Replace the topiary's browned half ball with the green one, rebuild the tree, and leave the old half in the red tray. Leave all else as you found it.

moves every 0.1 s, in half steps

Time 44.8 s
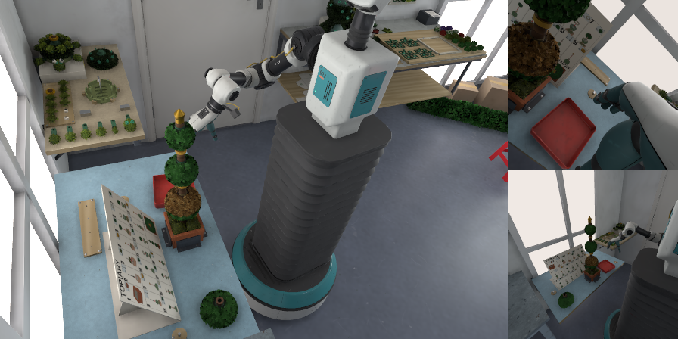C545 R475722501500600500414500449096t515488623i521606624m504606625r487607622l472604602e530695583

R501498498
B499502501
B496508505
B491517509
B487526513
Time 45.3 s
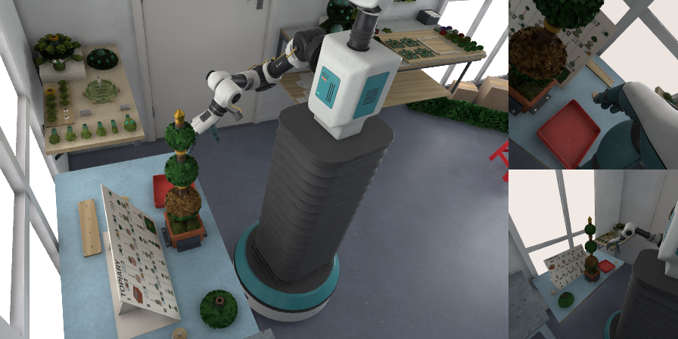C545 R479723497501600500415500447096t515488623i521606624m504606625r487607622l472604602e532695579

B483533517
B479539521
B477543523
B475546524
B474548526
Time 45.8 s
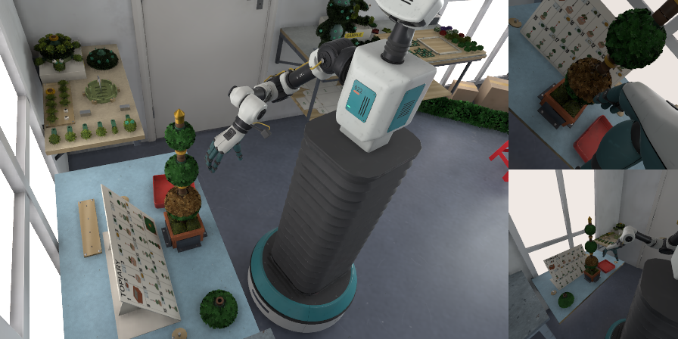C545 R503722474500600500420500440096t515488623i521606624m504606625r487607622l472604602e547695563

B474548526
B475547525
B476544524
B478540522
B482535519
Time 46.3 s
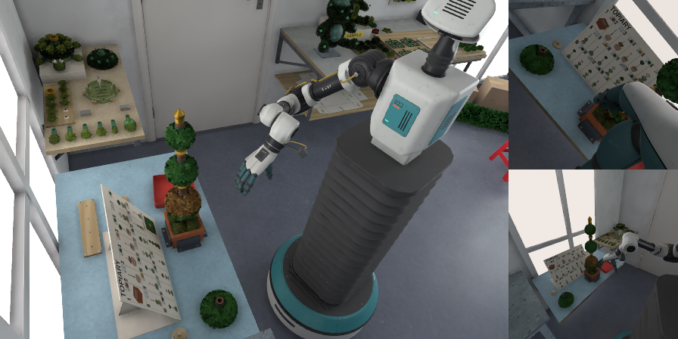C545 R530722453500600500425500433096t515488623i521606624m504606625r487607622l472604602e566695545

B485529515
B489521511
B493512507
B498505503
hold
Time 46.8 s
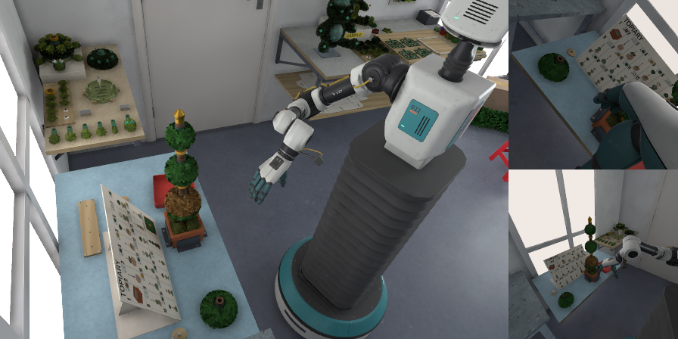C545 R539722447500600500427500431096t515488623i521606624m504606625r487607622l472604602e573694539

hold
hold
hold
hold
hold
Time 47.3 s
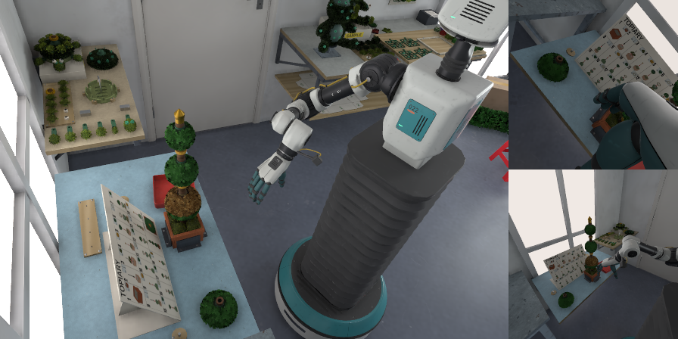C545 R539722446500600500427500431096t515488623i521606624m504606625r487607622l472604602e574695538

hold
hold
R501496499
R501484499e499486504
R503468497e500468503
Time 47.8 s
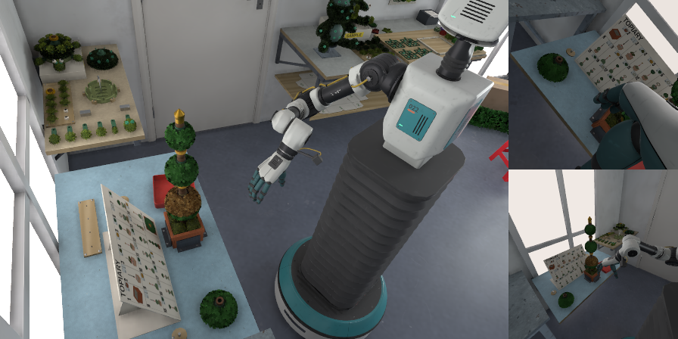C545 R539720446500600500427500431096t515488623i521606624m504606625r487607622l472604602e573694538

R501452496e500452503
R503448497e500448503
R501454499e502450504
R501466499e503460506
R501482499
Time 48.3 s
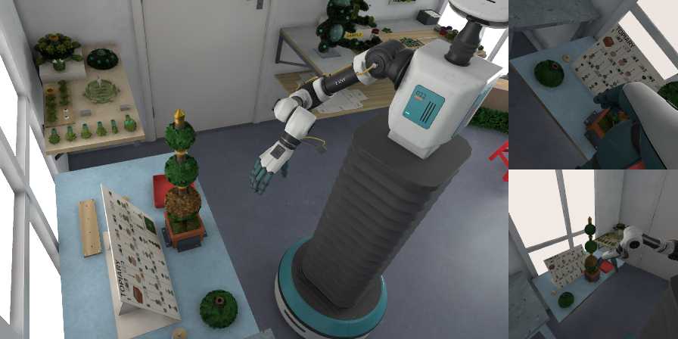C545 R539710446500600500427500431096t515488623i521606624m504606625r487607622l472604602e574684538

hold
hold
hold
hold
hold
Rm500499500
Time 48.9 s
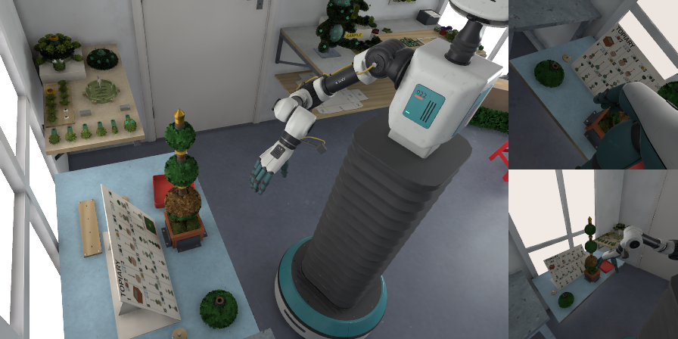C545 R539710446500600500427500431096t515488623i521606624m504606625r487607622l472604602e574683538

Ri498500500m500485500r500492501l500499501
Ri496500500m500453485r500462496l502480507
Ri495500500m501446465r502438471l505448498
Rm502460454r502448450l507438471
Ri498500500m502484466r503476452l505461452
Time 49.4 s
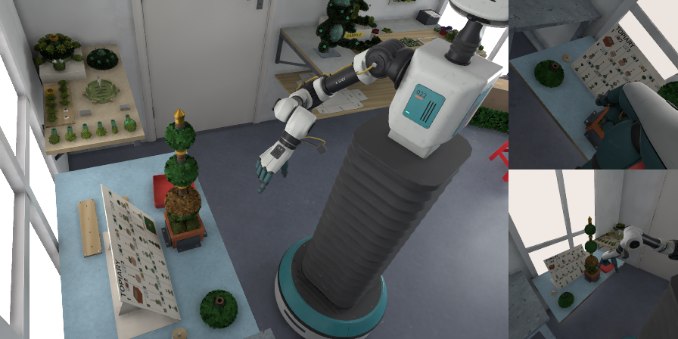C545 R539710446500600500427500431072t515488623i516604624m505546584r490541582l478542588e574683538

Rl502488464
Rm501499494l500501484
Rr500500498
Rr500500499l500501497
R501494490496502499500
R499490480490504496500
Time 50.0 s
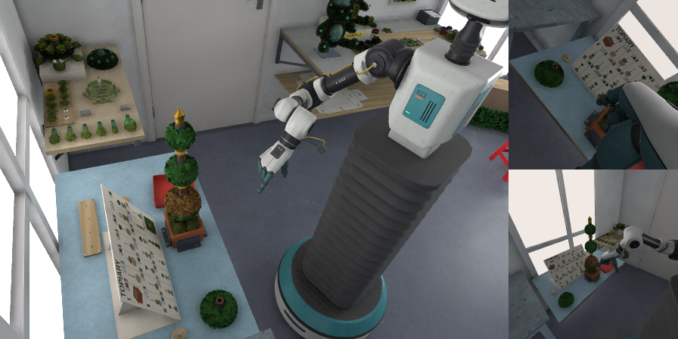C545 R539710446500600499427500431072t515488623i515606624m507544574r490540566l478539560e574683538

R499482466480508492500
R497474453471512490500
R495462438463516484500
R493450428455518481500
R491438418448520477500
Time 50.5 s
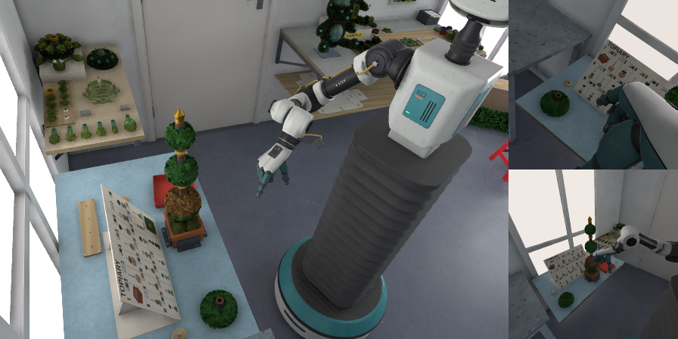C545 R538702433510596473420491441072t515488623i515606624m507544574r490540566l478540560e573686533

R488424413439522471500
R486408409432524464500
R481390409425524458500
R477372413420524454500
R471356422413522447500
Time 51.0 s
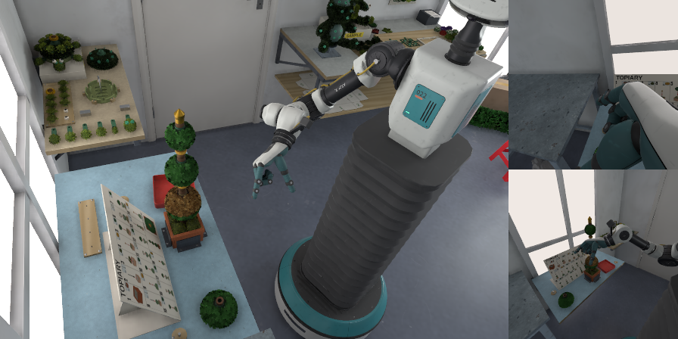C545 R534677409524558422407492465072t515488623i515606624m507544574r490540566l478540560e572689521

R466344433408520440500
R460334449405516434500
R452328467401510430500
R446330488401504427500
R439338507398500425500
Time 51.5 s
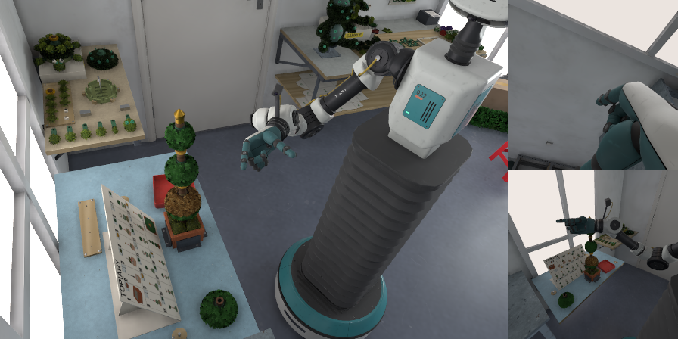C545 R522634398522469407407522470072t515488623i515606624m507544574r490540566l478540560e569690503

R434346521397494423500
R431364534395490425500
R428384545397486426500
R427404550397482429500
R428424551398478433500
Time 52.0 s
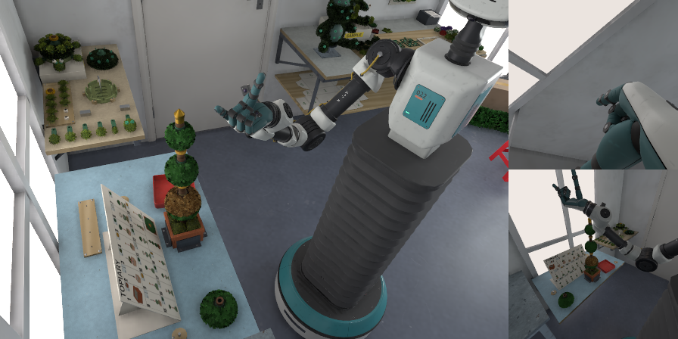C545 R503600409485406469432533434072t515488623i515606624m507544574r490540566l478540560e567686483

R431446548403476437500
R438464541407476441500
R442478533409476446500
R450492522415478451500
R457502514422480458500
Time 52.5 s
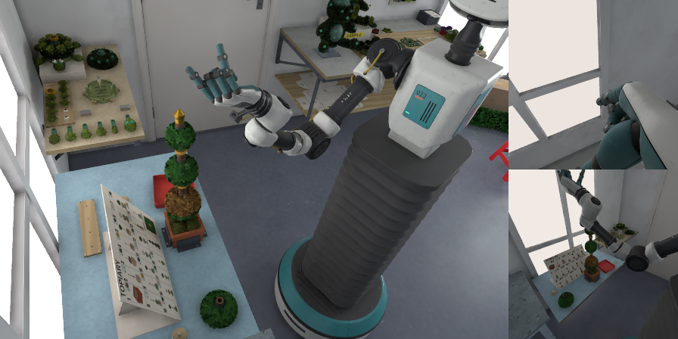C545 R484592421440427532458495410072t515488623i515606624m507544574r490540566l478540560e567679467

R466508507429482462500
R475510501436484466500
R481510496444486470500
R487510493452488475500
R491508492462490479500
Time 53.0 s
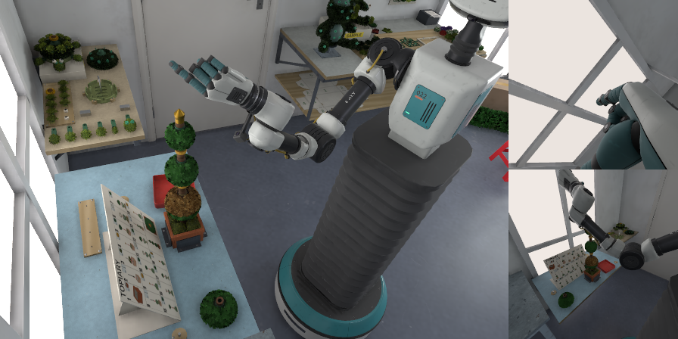C545 R476597422419470551463459417072t515488623i515606624m507544574r490540566l478540560e568672457

R494506492471494484500
R497504494480496489500
R501502496488498495500
R504498498
hold
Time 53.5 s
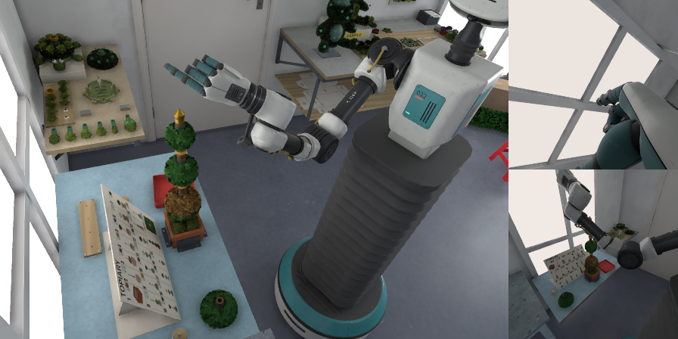C545 R475600421415485551462449423072t515488623i515606624m507544574r490540566l478540560e569670453

hold
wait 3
R507494501
R508492500
hold
hold
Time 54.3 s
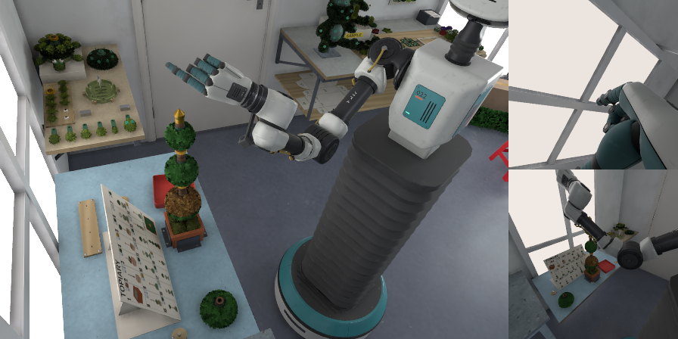C545 R475599420415485551462449423072t515488623i515606624m507544574r490540566l478540560e569670453

hold
R509502517490500499500t500506502i500494502
R517508535479500499500t500512501i500489501
R528514553467502500500t500511501i500488501
R532518562462502500500t500511500i500489500
R534522567457502499500t500510500i500488500
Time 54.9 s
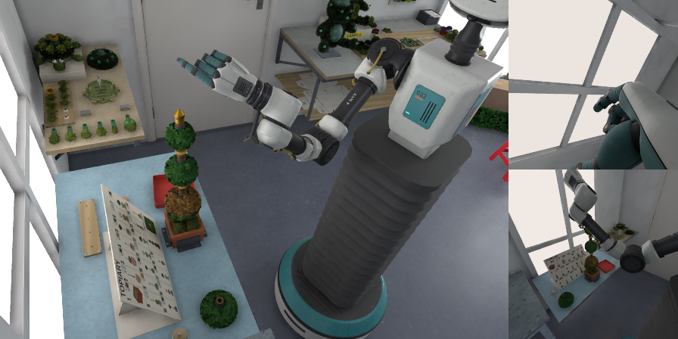C545 R479603430416496553461436434052t515501625i515592625m507544574r490540566l478540560e571675456

R532526565457502499500t500511500i500490500
R532530565457504499500t500512500i500488500m500500499r500500499l501500499
R531532564459504497500t500502500i500498500m499500500r499500500l501500500
R531536561456504497500t500505499i500493499r499500500
R529540557457502499500t500499500i500503500m500500501r500500501
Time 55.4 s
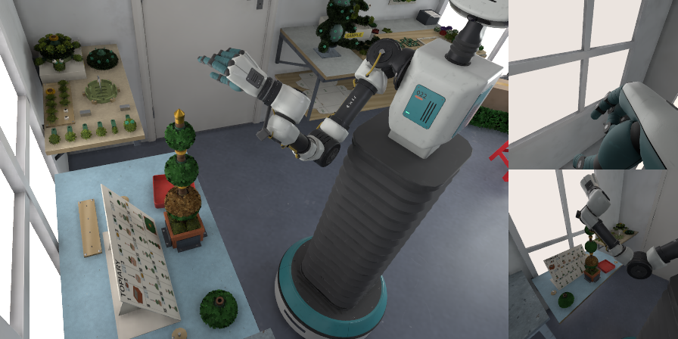C545 R486612446417517552459417462033t515513625i515578625m506544574r490540566l479540559e575683464

R528548553457502499500
R526552551459502497500
R524558547459504497500
R524564544459504497500
R521572539456504497500
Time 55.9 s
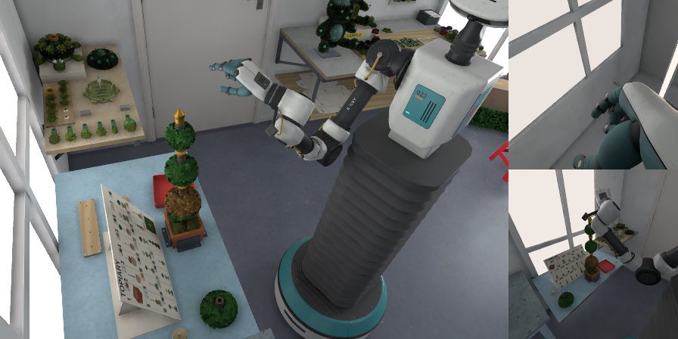C545 R492627458418536544458410495035t515512625i515581626m506544574r490540566l479539560e581691473

R518576536456504497500
R517582532457504499500
R515588528459504497500
R514594521459502497500
R511598515457502496500
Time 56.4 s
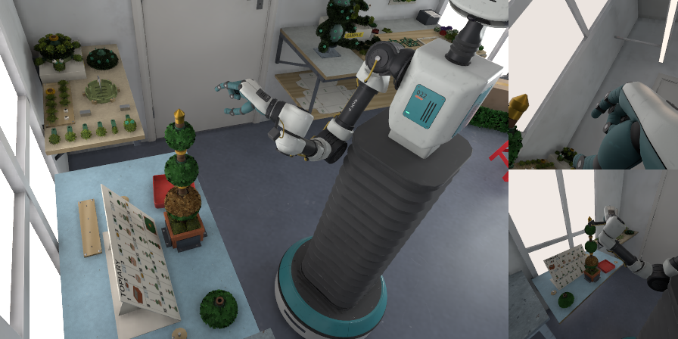C545 R495647465419550531456414525035t515512625i515581626m506544574r490540566l479539560e590698485

R506604511457504496500
R503608506456504497500
R501612501457504499500
R499612499457504499500
R495614493457504496500
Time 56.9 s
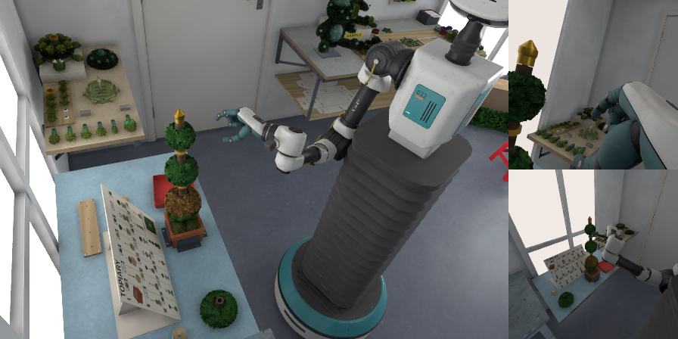C545 R495678466421560511456431558035t515512625i515581626m506544574r490540566l479539560e598702493

R493614490457502496500
R489612485457502499500
R485608484457504499500
R481602480456504497500
R479596478456504497500
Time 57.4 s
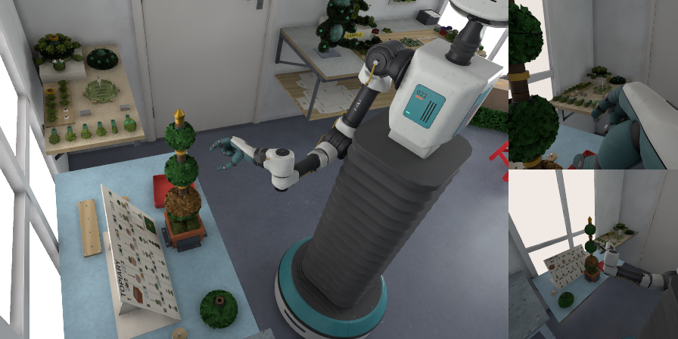C545 R492703463422562493457455578035t515512625i515581626m506544574r490540566l479539560e601702496

R476586475457502499500
R474576476459504497500
R469560477459504497500
R468544479460504499500
R473526486466502499500
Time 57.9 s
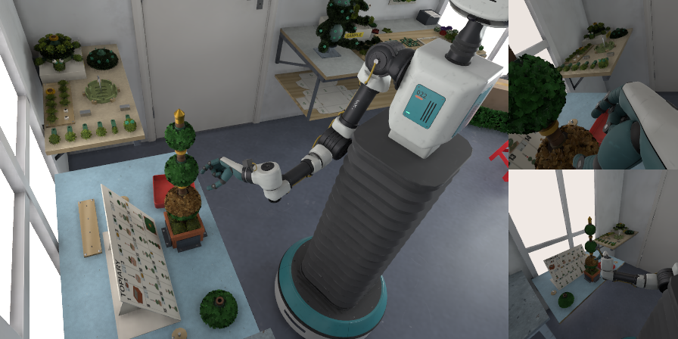C545 R485723456422557474459487590035t515512625i515581626m506544574r490540566l479539560e596701493

R480510489476502500500
R490500493487500499500
hold
hold
R503496500500500500500
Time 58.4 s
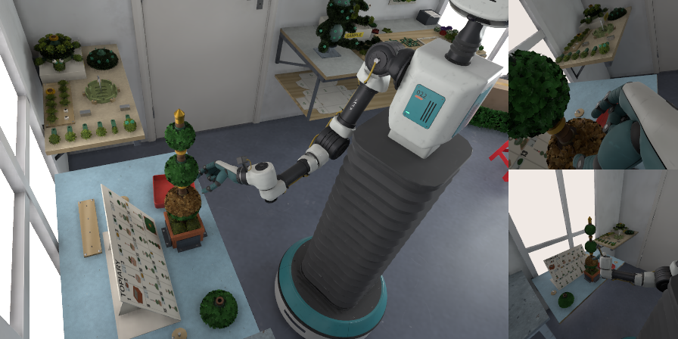C545 R481726454422553466460500592035t515512625i515581626m506544574r490540566l479539560e593700492

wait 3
R500498500
hold
hold
R501496499
hold
hold
R481502494t500505500i500495500
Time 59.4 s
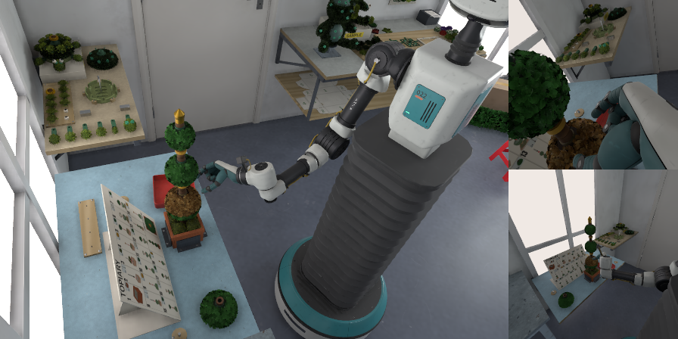C545 R481726454422553466460500592035t515512625i515581626m506544574r490540566l479539560e593700492

R461506489
R450506484t500505500i500495500
R450508481t500504500i500495500
R454506479t500504500i500494500
R460502479t500504500i500495500
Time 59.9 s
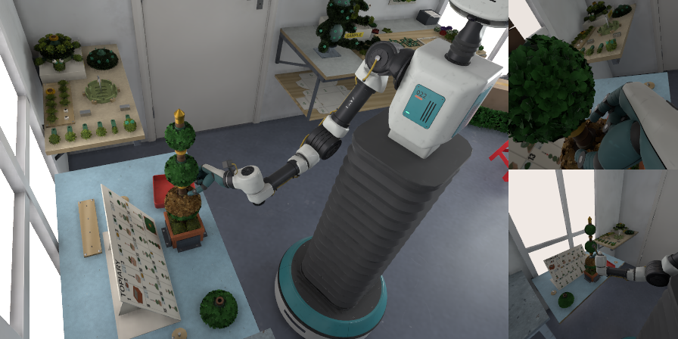C545 R470728450422553466460500592024t515519625i515573626m506544574r490540566l479539560e583696486

R471498484t500505500i500494500
R480496489t500505500i500494500
R488496495t499505500i499494500
Rt500505500i500494500
R500496500t499506500i500494500
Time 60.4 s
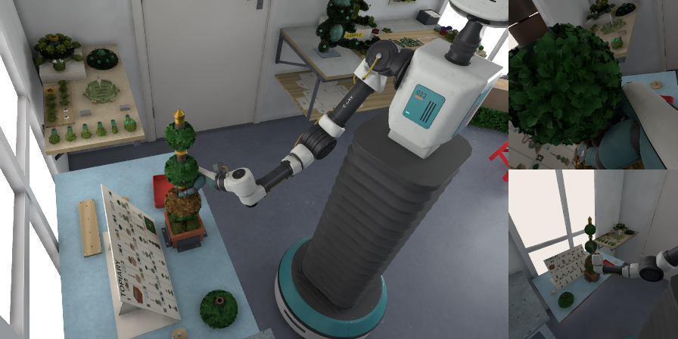C545 R464729448422553466460500592013t515526625i515565626m506544574r490540566l479539560e578692482

Rt500506500i501493500
R501496499t500506499i500499499
Rt500506499i500500499
Rt500505500
R501494499
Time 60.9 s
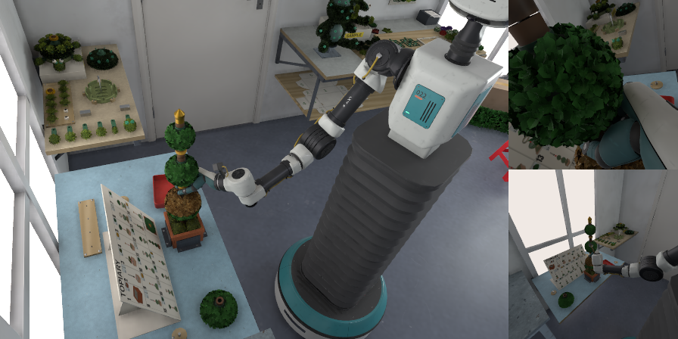C545 R464729448422553466460500592003t515535624i515563625m506544575r490540566l479539560e577692482

hold
R499496499t501513495i502485495m500499498r500500498l500500499
R497496497t503526488i505472488m500500497r500500497l500500497
R497496497t505534481i507466482m500500497r500500497
R497494497t504533482m500500497r500500497l501500497
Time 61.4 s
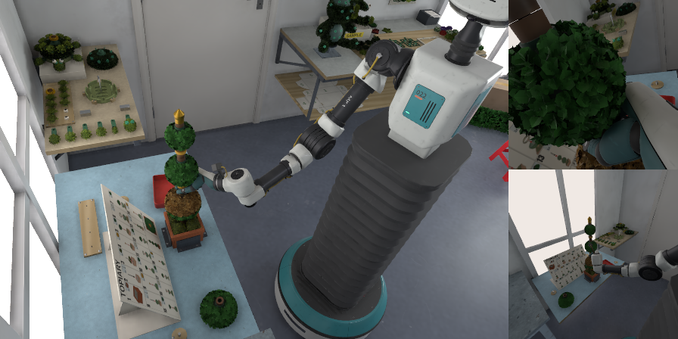C545 R463729447422553466460500592000t516539623i517556623m506545571r490540564l479540557e577691481

R497492497500498500500t505536479i507468481m500500497r500500497
R498492496500484500500t503532482i505473485m500500497r500500497l501501498
R500492497500468500500t504536478i506469481m500500497r500500497l500500498
R503490500500458500500t505538475i507466478m500500498l500500498
R503490500501456501500t505539473i507465476m500499498r500501497l500500498
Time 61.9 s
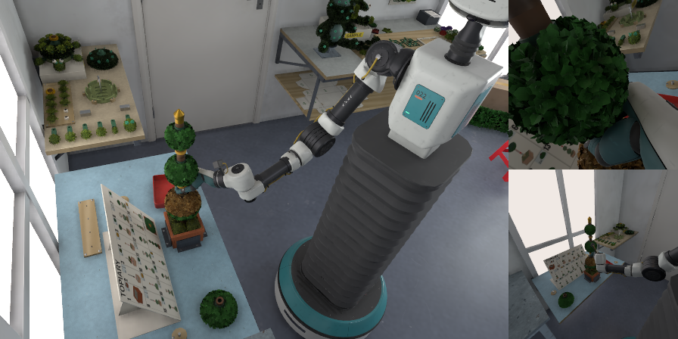C545 R463729446429553453445501583000t517542622i517553622m506547565r490540560l479540554e578694488

R503488500501456501500t505539474i507466477l500501498
R503488500501456501500t504538475i507467478m500498499
R504488501500456500500t504537475i507468479r499501499l500501499
R504488501501456499500
R504488501501460499500
